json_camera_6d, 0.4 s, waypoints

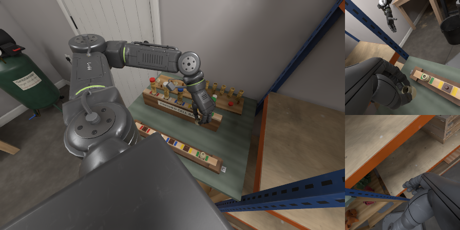R 367 464 259, -63 -20 75, 74 15 66, 81, tips 13 -10 103, 18 89 104, 3 90 105, -11 90 102, -24 88 86. L 99 16 489, 0 60 80, -61 -64 48, 11, tips 12 -27 104, 20 -51 105, 5 -51 105, -9 -35 47, -18 -35 43. Base. Head 53 53. Camera 593, 0 -61 -80
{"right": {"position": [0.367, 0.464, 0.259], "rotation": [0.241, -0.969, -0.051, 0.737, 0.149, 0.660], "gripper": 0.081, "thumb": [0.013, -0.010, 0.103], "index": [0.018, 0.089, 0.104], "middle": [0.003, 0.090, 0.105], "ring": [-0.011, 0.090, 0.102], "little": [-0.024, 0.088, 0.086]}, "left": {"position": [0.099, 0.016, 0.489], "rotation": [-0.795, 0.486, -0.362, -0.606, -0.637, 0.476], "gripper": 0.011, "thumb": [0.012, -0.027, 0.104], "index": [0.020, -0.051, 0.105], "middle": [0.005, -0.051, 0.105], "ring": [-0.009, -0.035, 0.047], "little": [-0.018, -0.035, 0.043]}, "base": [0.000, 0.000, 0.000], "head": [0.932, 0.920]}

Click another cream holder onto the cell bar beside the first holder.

{"right": {"position": [0.367, 0.464, 0.259], "rotation": [0.242, -0.969, -0.051, 0.737, 0.149, 0.659], "gripper": 0.081, "thumb": [0.013, -0.010, 0.103], "index": [0.018, 0.089, 0.104], "middle": [0.003, 0.090, 0.105], "ring": [-0.011, 0.090, 0.102], "little": [-0.024, 0.088, 0.086]}, "left": {"position": [0.064, 0.103, 0.528], "rotation": [-0.887, 0.370, -0.277, -0.462, -0.707, 0.536], "gripper": 0.000, "thumb": [0.014, -0.037, 0.101], "index": [0.019, -0.045, 0.103], "middle": [0.005, -0.047, 0.103], "ring": [-0.009, -0.035, 0.047], "little": [-0.018, -0.034, 0.043]}, "base": [0.000, 0.000, 0.000], "head": [0.932, 0.920]}
